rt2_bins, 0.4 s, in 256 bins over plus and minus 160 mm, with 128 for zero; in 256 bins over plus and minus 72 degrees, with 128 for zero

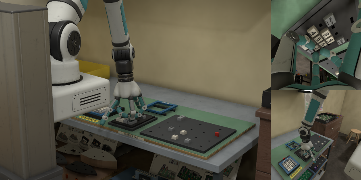R 483 135 36, 1 -11 -99, 11 -99 11, 19, tips 0 -16 131, 113 -37 129, 11 15 133, -11 14 133, -112 -36 129. Base. Camera -658 -990 640, 69 66 -29, 69 -72 0

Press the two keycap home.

0 151 111 149 130 128 128 218 128 130 126 128 128 128 128 128 128 128 128 128 128 128 128 128 128 128
